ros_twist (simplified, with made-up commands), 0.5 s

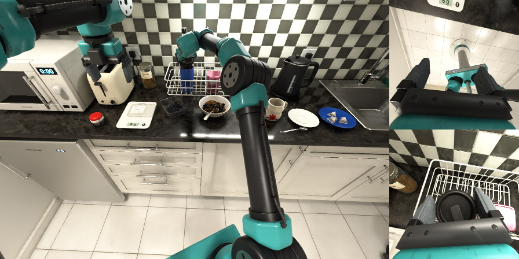R 905 -350 230, 77 -23 -60, -16 -97 18, 80. L 581 13 347, 0 0 -100, -43 -90 0, 94. Camera 44 -32 593, 64 -28 -71, -40 -92 0

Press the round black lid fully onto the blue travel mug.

right_twist: {linear: {x: 0.006, y: 0.002, z: -0.032}, angular: {x: 0.00, y: -0.01, z: 0.00}}
right_gripper: {position: 0.070}
left_twist: {linear: {x: 0.000, y: 0.000, z: 0.000}, angular: {x: 0.00, y: 0.00, z: 0.00}}
left_gripper: {position: 0.094}
